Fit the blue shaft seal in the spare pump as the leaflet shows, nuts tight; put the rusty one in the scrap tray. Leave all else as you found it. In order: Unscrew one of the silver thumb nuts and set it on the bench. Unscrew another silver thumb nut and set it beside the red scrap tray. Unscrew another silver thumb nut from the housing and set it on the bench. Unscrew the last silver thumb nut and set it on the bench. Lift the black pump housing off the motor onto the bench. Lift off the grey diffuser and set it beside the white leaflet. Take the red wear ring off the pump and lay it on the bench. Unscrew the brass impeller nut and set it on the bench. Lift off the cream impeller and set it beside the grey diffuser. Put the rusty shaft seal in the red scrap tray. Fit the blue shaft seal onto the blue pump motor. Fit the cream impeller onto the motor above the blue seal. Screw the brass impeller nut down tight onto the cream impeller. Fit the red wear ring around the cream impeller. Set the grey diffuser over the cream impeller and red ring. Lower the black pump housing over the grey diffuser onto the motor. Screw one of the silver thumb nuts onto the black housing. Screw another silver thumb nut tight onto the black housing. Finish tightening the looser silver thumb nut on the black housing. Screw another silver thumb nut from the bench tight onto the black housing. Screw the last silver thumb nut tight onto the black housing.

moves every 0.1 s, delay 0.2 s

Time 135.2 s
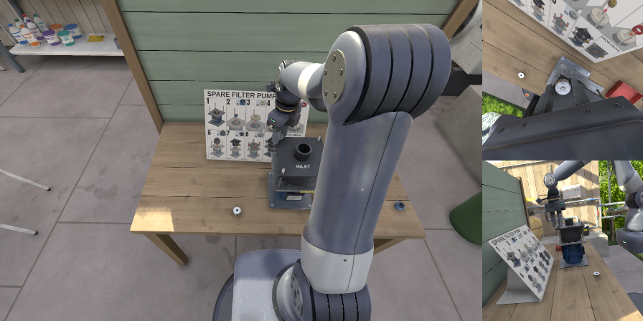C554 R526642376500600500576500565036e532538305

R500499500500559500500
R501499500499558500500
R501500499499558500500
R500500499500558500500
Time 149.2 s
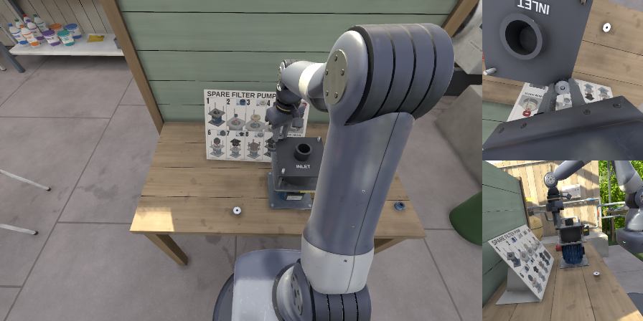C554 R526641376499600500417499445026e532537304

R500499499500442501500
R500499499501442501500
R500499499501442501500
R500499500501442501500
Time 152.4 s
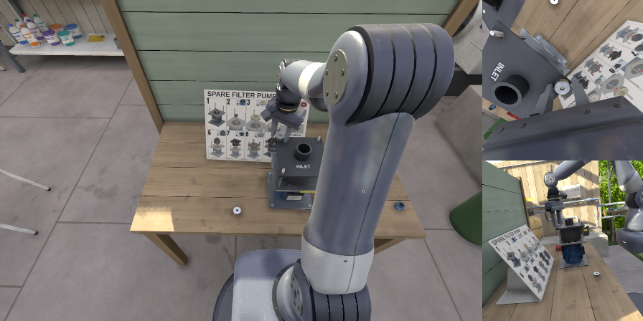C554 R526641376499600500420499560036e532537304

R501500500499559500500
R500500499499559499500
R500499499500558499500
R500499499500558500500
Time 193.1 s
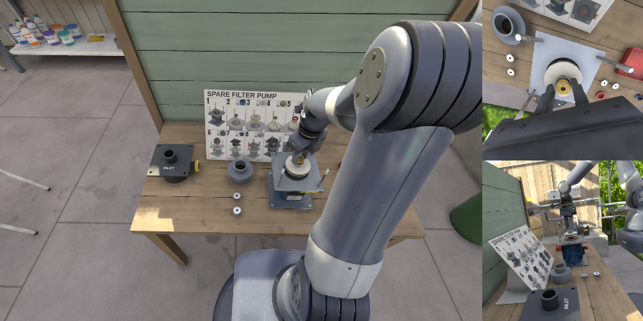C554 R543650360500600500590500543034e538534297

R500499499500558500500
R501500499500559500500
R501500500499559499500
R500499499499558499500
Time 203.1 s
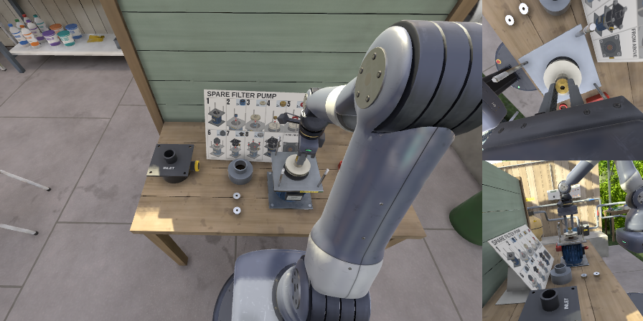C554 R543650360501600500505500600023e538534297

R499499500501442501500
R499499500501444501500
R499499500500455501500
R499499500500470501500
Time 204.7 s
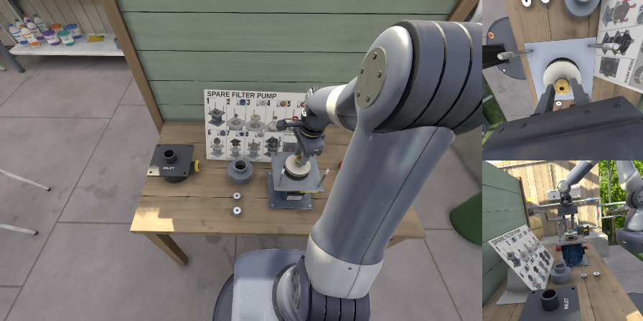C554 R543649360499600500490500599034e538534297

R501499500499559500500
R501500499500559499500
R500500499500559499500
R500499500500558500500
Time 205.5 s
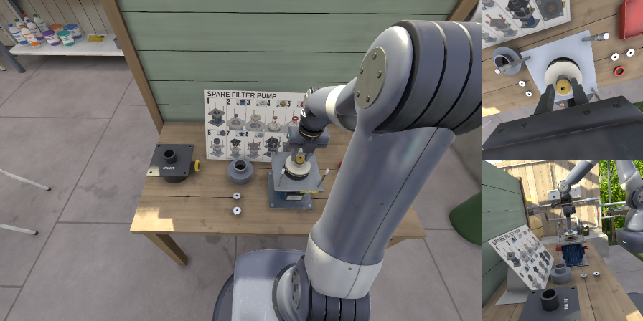C554 R543649360500600500599500489034e538534297

R501499499500558500500
R500499500500559500500
R500500500500559499500
R500500499499559499500
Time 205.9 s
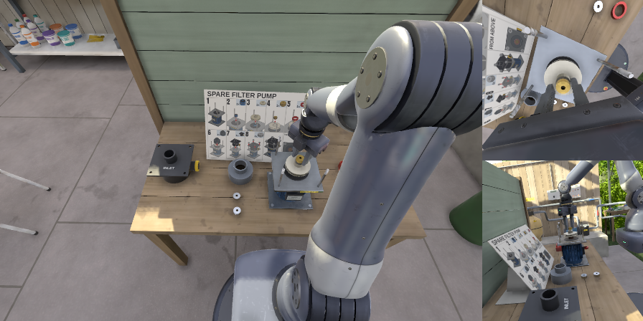C554 R543649360499600500554500416034e538534297

R500500499499558500500
R501499500500559500500
R501499500500559500500
R500500499500558500500
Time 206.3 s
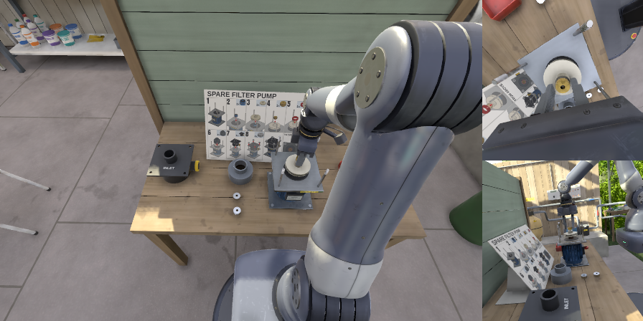C554 R543650360500600500468499405034e538534297

R500500499500557499500
R500499499499543499500
R500499500500528500466
R501500500500505500500
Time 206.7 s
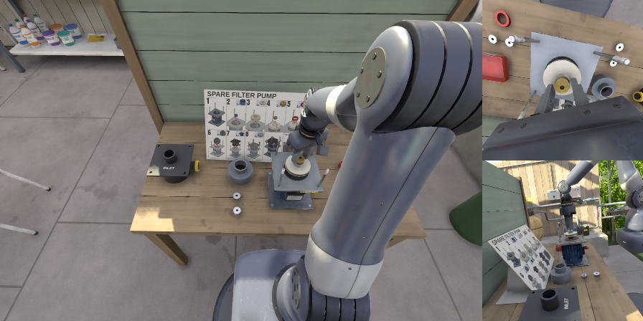C554 R543649360500600500408500462034e538534297

R501500499500483500500
R500500499500462500500
R500500499500448501500
R500500499501443501500
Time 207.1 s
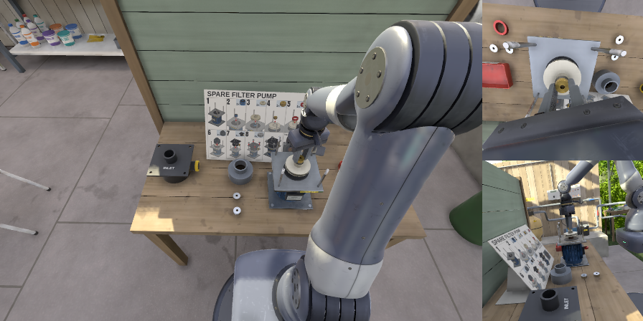C554 R543649360500600500409500458024e538534297

R500500499501442501500
R501500500500442500500
R501500500500441500500
R501500500501441501500
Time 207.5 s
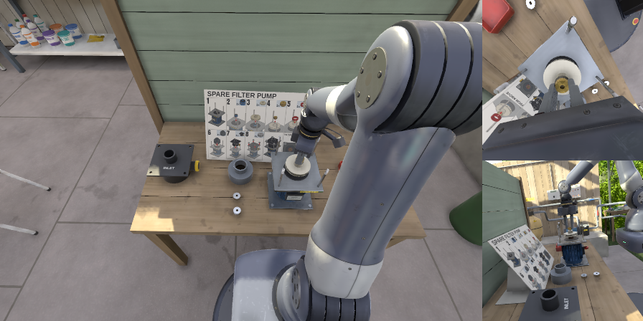C554 R543649360500600500474500404024e538534297

R501500501501441501500
R501500501501442501500
R501500501501442501500
R500500502501442501500
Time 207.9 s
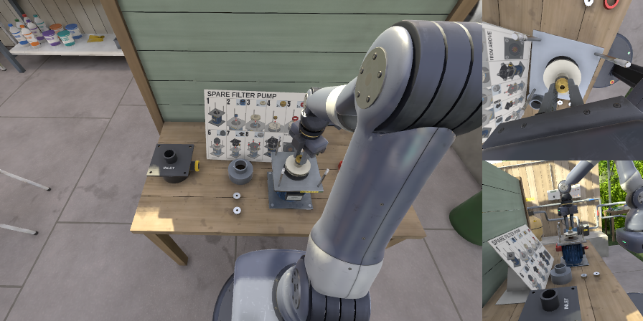C554 R543649360500600500559500419023e538534297

R500500502501441501500
R500500502501441501500
R500500502501441501500
R499500502501441502500
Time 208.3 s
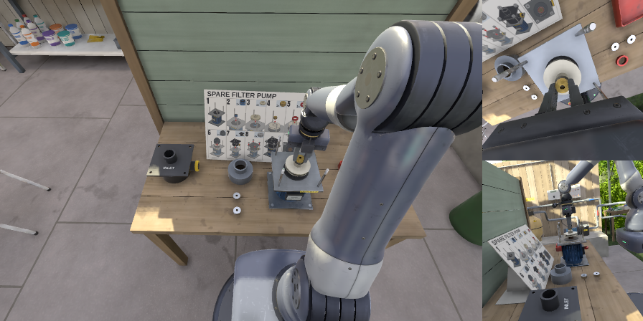C554 R543649360500600499600500495023e538534297

R499499502501442502500
R499499502501441502500
R498499502501441502500
R498499502501442502500
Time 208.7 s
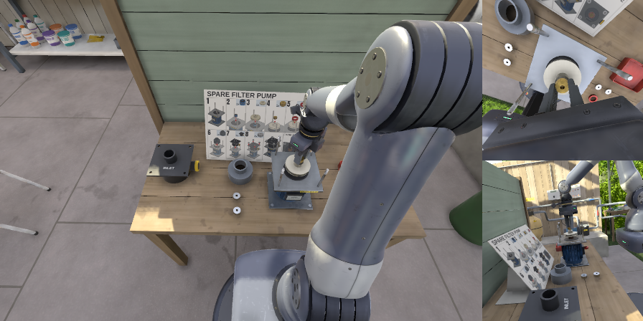C554 R543649360501600499566500575023e538534297

R498499501501441502500
R498499501500442502500
R498499501500442501500
R498499500501442501500
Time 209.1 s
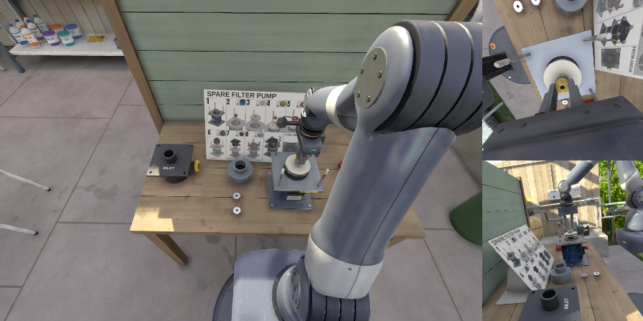C554 R543649360501600500483500599023e538534297

R498499500500443502500
R498499500500456502500
R498499500500471501500
R499500499500486501500
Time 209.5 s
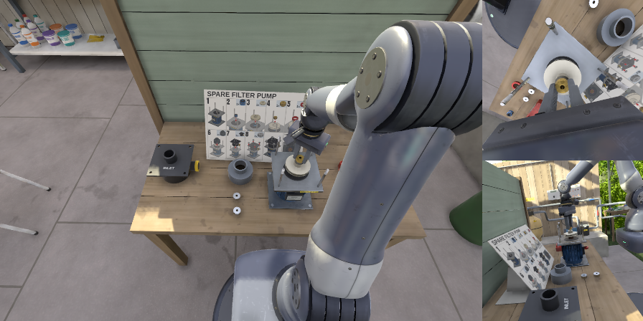C554 R543649360500600500415501552023e538534297

hold
R499500499500499501500
hold
hold
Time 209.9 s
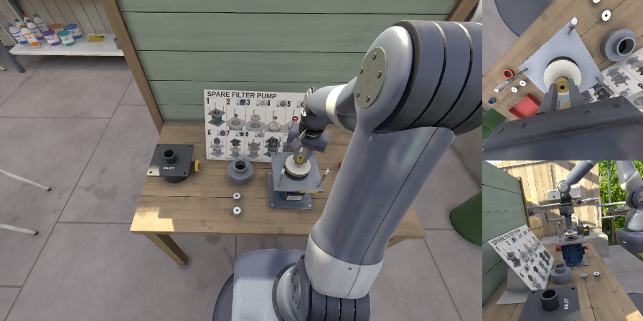C554 R543649360500600500406501535023e538534297

R499500499500507501511
R499500499500515501500
R499499500500532500500
R500499500500547500500
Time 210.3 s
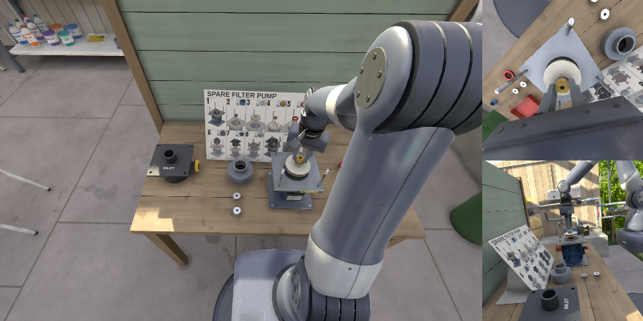C554 R543649360500600500409500541031e538534297

R500499499500554500500
R501500499500555500500
R500500500500554500500
R500500500499555500500
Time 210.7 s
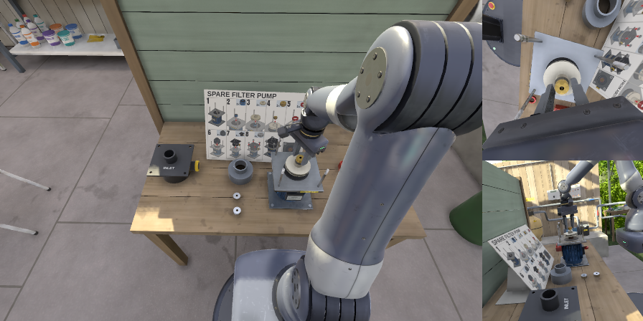C554 R543649360500600500457500590034e538534297

R500499499499555499500
R501499499499556499500
R500500499500555500500
R500500500500554500500
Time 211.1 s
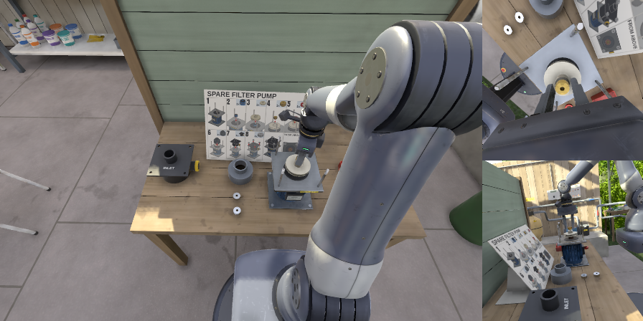C554 R543649360500600500539500592034e538534297

R501499500500555500500
R501500499499556500500
R500500499499555500500
R500500500500555499500
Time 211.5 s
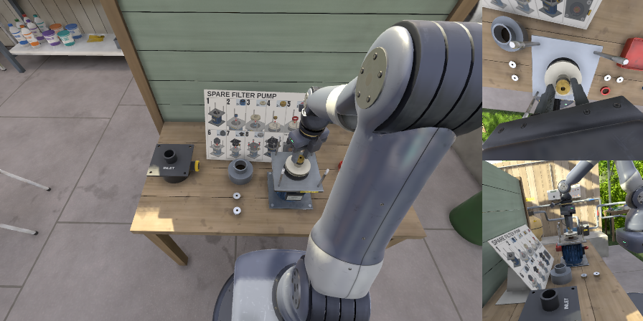C554 R543649360499600500595500533034e538534297

R500499499500555499500
R500499499500555500500
R501500500500555500500
R501500500499555500500
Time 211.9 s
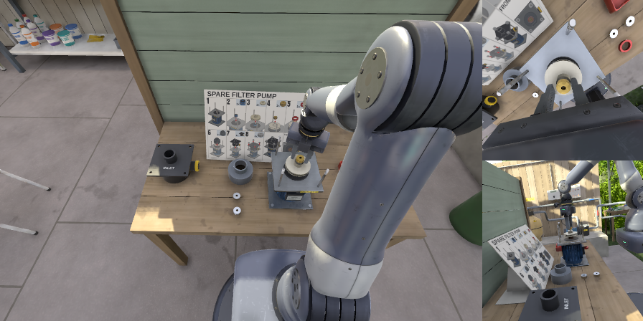C554 R543649360500600500587500451034e538534297

R500499499499556500500
R500499499500555500500
R500500499500554499500
R501500499500552499500
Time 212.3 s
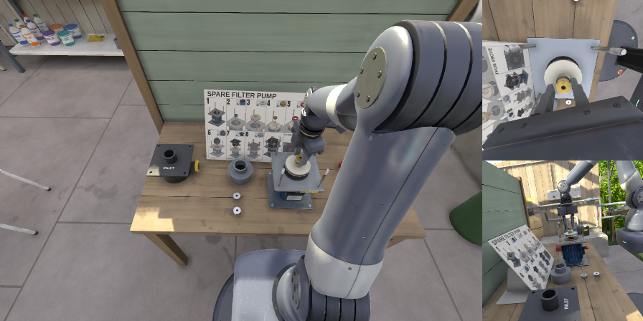C554 R543649360500600500522500402034e538534297

R500500500500538500500
R500499500500519500466
R501499499500499500500
R501499499500481500500
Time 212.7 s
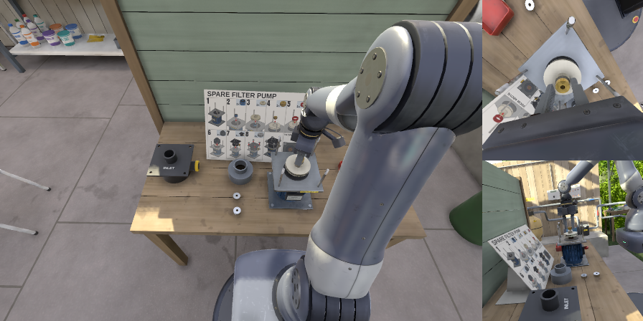C554 R543649360500600500458500409033e538534297

R501499500500462501500
R501499500500448501500
R501499500501442501500
R501499501501440501500
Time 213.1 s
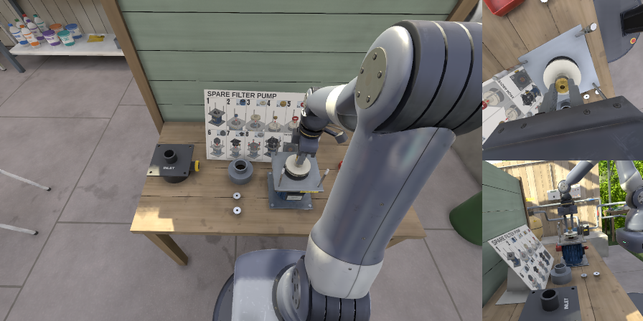C554 R543649360500600500495500400023e538534297

R501499501501440501500
R501499501501440501500
R501498502501440501500
R500498502501440501500
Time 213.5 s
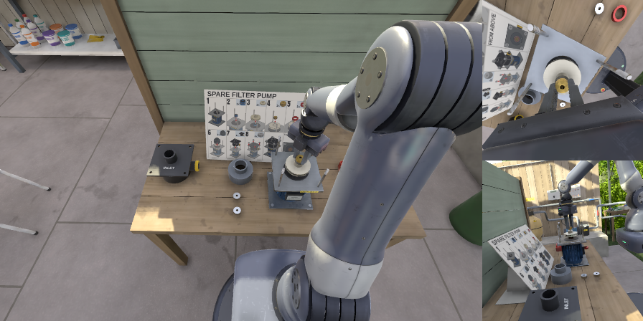C554 R543649360500600499574500433023e538534297

R500498502502440501500
R500498502502440502500
R499498502501440502500
R499498502501440501500
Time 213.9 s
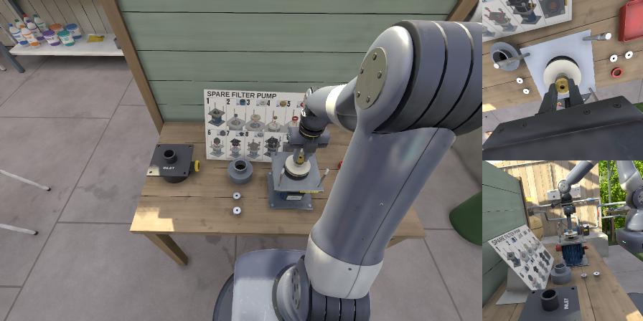C554 R543649359500600499599500516023e538534297

R499498502501440502500
R498497502501440502500
R498497502501441502500
R498497501501441502500
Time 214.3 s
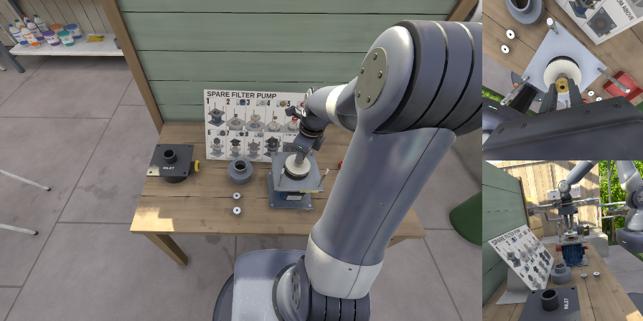C554 R543649360500600499549500587023e538534297

R498497501501441502500
R498497501501440501500
R498497500501440501500
R498497500500444501500
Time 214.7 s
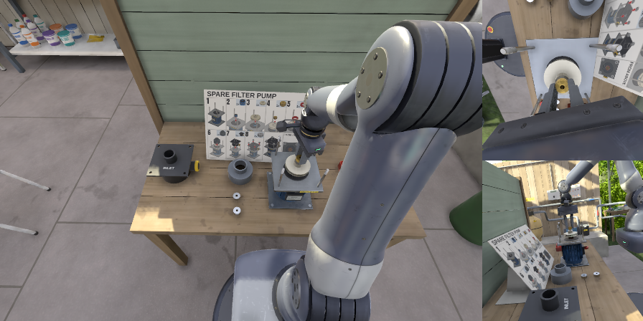C554 R543649360500600500463500593023e538534297

R499498500500455501500
R499499500500470501500
R499499499500485501500
R499499499500495501500
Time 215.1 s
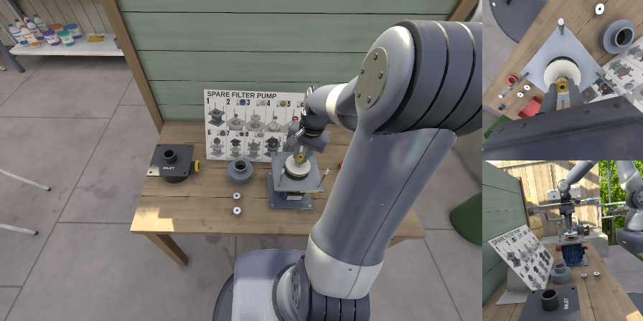C554 R543648360500600500410500543023e538534296

hold
hold
R499493499
R499485499
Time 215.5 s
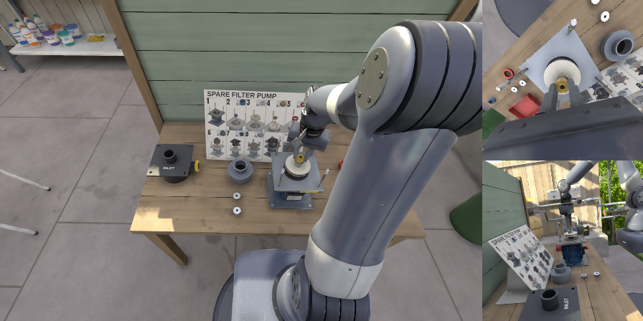C554 R543648360500600500406500535023e538534296

R499474499500501500500
R497468499500502500500
R487474497500506500500
R474486495500510500500
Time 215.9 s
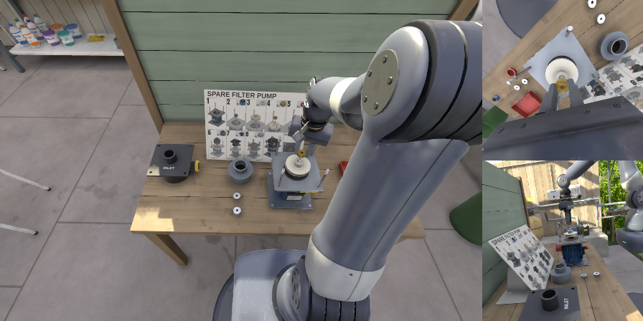C554 R543640360500600500407500536023e538532292

R460502492500515500500
R451516489500520500500
R449525489500523500500
R450529490500525500500
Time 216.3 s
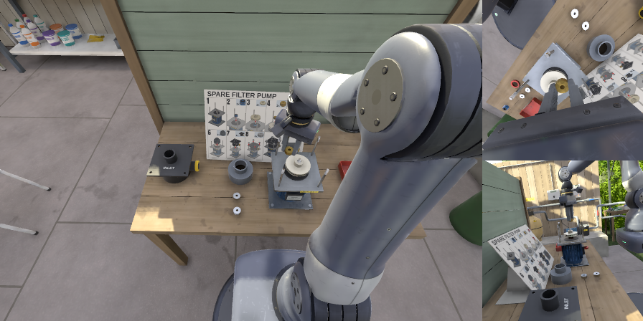C554 R529637357500600500415500553023e534530287

R452533490500528500500
R453536490500529501500
R456537490500529501500
R457540490500529500500
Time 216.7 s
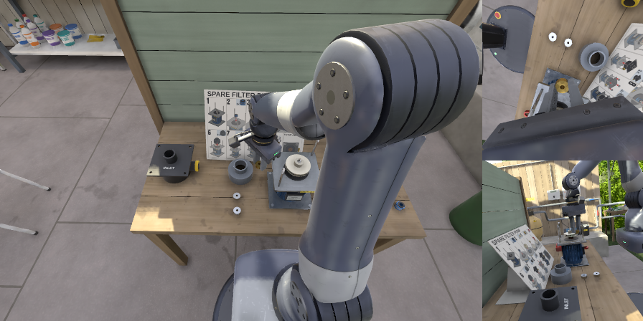C554 R507650352501600500442500582023e526533293

R460542492500528500500
R463545493500527501500
R467548493500526501500
R471551494500524500500
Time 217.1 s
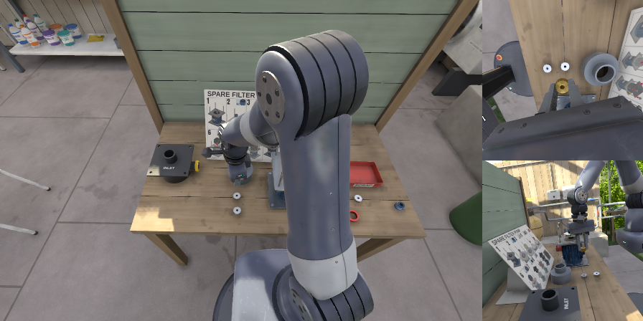C554 R488669348501600500482500598023e514540303

R479551496500521500500
R487548497501517501500
R495536498501510501500
R499524499
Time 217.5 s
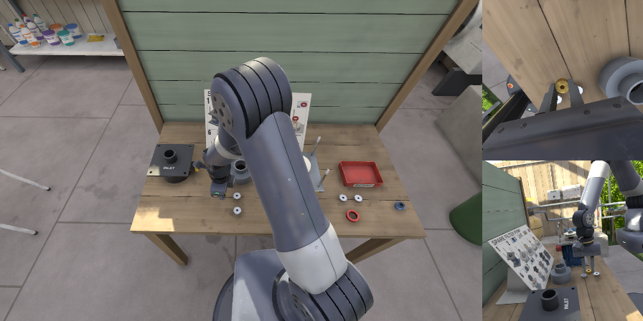C554 R476691346500600499516501599023e499554315

R501513500
R501506500500500500500
R501502500
hold
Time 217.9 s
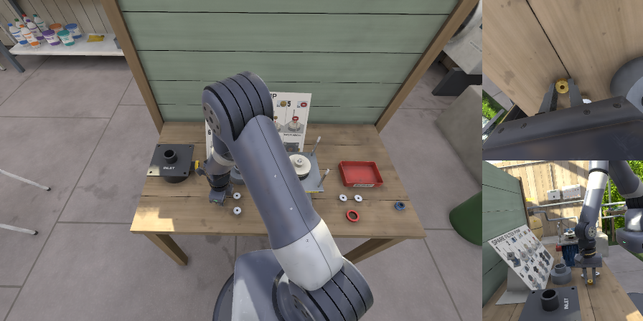C554 R475701345500600500522500598023e494563321

hold
R501500500
R501499500500500500521
hold
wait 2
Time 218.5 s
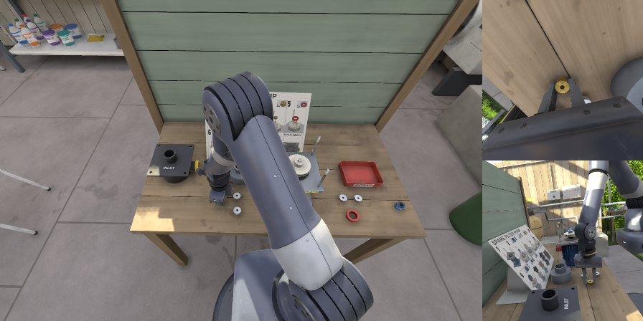C554 R475701345500600500522500597030e494563321

R501497499500500500506
R501488499
R502476500500502500500
R511463501500508500500
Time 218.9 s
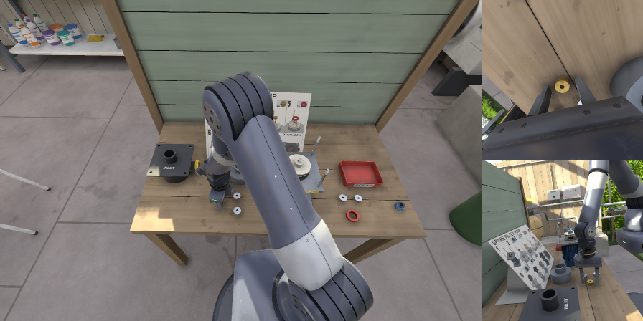C554 R475700345500600500522500597050e494563321

R521454503500514500500
R530450505500519500500
R536452506500523500500
R539454506500525500500
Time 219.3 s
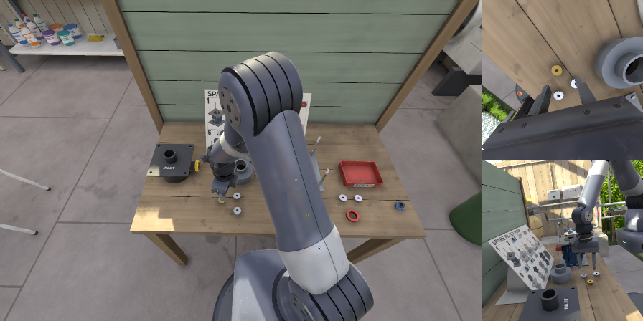C554 R482683347500600500537500593050e502552314

R540456507500526500500
R542458508499527499500
R544459508499528499500
R545461509500528500500
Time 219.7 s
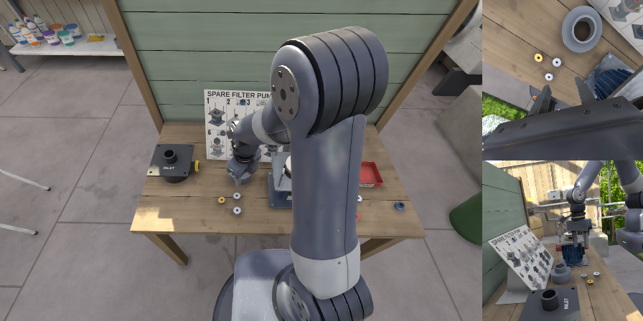C554 R499663350499600500570500572050e518539303

R546462509500528500500
R547463509500527499500
R548466510500525499500
R549470510499522499500
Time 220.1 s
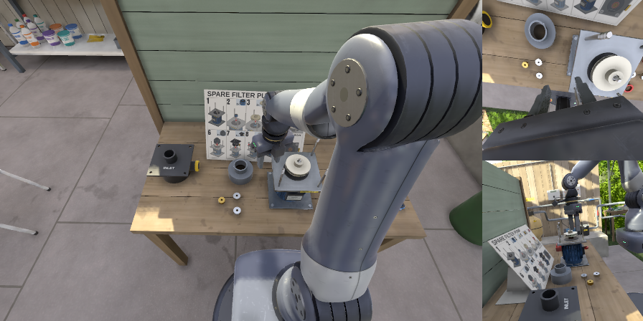C554 R519645355499600500593501536050e529532292

R546478509499518499500
R536494507500514499500
R523511505500509500500
R511529503500504500500
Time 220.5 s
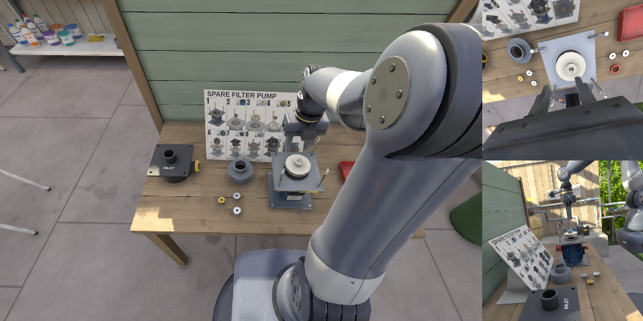C554 R539634359499600500600501505050e536530287

R503541500
R500537499
R500525499
R500515499
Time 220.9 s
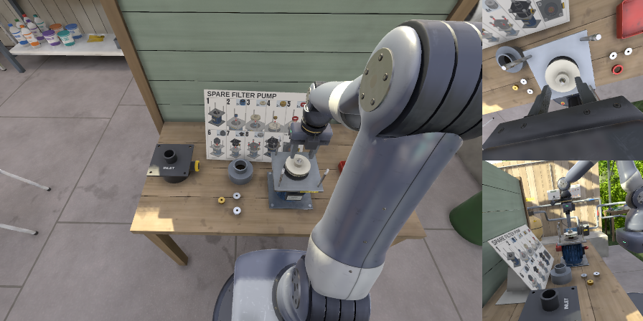C554 R543648360499600499600501499050e538533295

R500509500
R500504500
hold
hold
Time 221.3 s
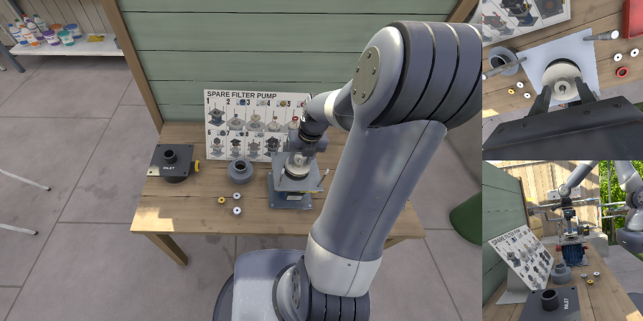C554 R543654360499600500600501500050e539535300

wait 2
R500500499500500500492
R500500498500500499460
R500500498500500499460
R500500499501500500460
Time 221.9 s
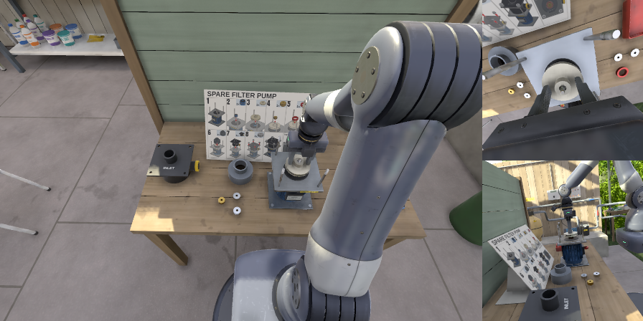C554 R543654360500600500600500500045e539535300

hold
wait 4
R501499499
R501494499
R500485499
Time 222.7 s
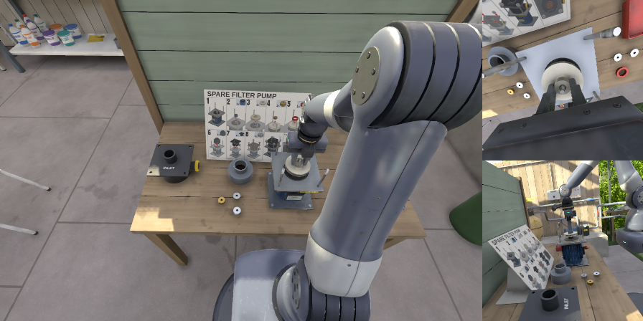C554 R543654360500600500600500500029e538535300

R500473500
R500462500
R500452500
R498448500
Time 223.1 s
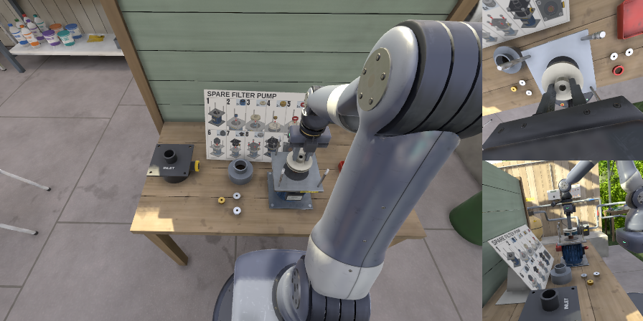C554 R543646360500600501600500500029e538533295

R488455502
R475464505
R460479509499500500500
R449492511
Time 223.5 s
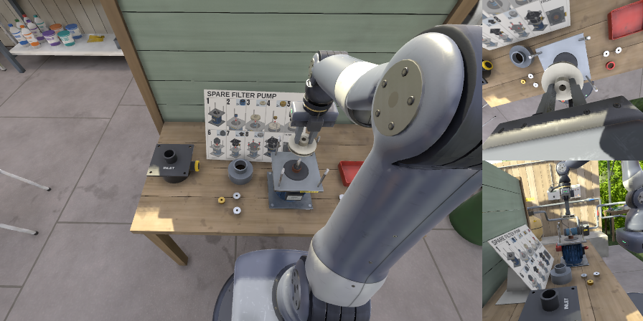C554 R539625360500600501600500500029e536530284

R445504512
R446512512
R448520512
R450525511
